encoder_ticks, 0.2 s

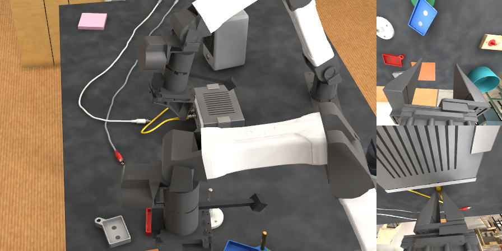R joints 18 26 91 52 92 7, 428 -178 39, 21 3 -98, -19 98 -1, 10. L joints 1 25 75 80 90 2, 399 292 115, 0 0 -100, -2 100 0, 75. Camera 458 974 1023, -3 -75 -66, -100 3 1
2258,2341,3080,2636,3096,2132,10,2060,2334,2904,2956,3071,2074,75

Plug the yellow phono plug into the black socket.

2258,2341,3081,2637,3101,2145,0,2060,2334,2904,2956,3071,2074,75
